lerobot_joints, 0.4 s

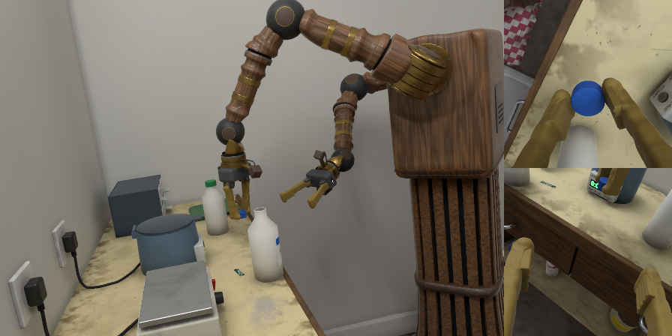R joints 88 -15 46 88 149 -37 -43, 373 270 72, 29 90 -34, 95 -31 1, 100. L joints 129 21 -17 96 4 -28 -30, 445 445 91, 3 0 -100, -1 100 0, 30. Torso joints 378. Camera -245 1298 417, 59 -79 -19, -81 -57 -13
{"right_j1.pos": 87.7, "right_j2.pos": -15.2, "right_j3.pos": 46.2, "right_j4.pos": 88.4, "right_j5.pos": 148.6, "right_j6.pos": -36.6, "right_j7.pos": -43.4, "right_grip.pos": 100, "left_j1.pos": 129.0, "left_j2.pos": 21.0, "left_j3.pos": -17.3, "left_j4.pos": 96.3, "left_j5.pos": 4.2, "left_j6.pos": -27.6, "left_j7.pos": -30.2, "left_grip.pos": 30, "t1.pos": 377.6}

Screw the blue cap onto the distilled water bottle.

{"right_j1.pos": 87.8, "right_j2.pos": -15.1, "right_j3.pos": 46.2, "right_j4.pos": 88.5, "right_j5.pos": 148.5, "right_j6.pos": -36.5, "right_j7.pos": -43.3, "right_grip.pos": 100, "left_j1.pos": 133.9, "left_j2.pos": 8.1, "left_j3.pos": -29.9, "left_j4.pos": 101.4, "left_j5.pos": 27.4, "left_j6.pos": -32.7, "left_j7.pos": 6.1, "left_grip.pos": 0, "t1.pos": 376.9}
